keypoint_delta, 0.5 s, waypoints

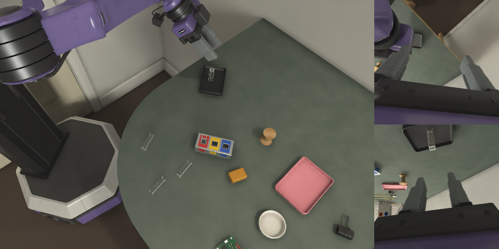R 72 531 534, 62 77 -15, 24 0 97, 40. L 39 403 647, 0 100 0, 23 0 97, 94. Camera 660, 1 87 50, 100 -1 0

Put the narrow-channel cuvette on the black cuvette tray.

done
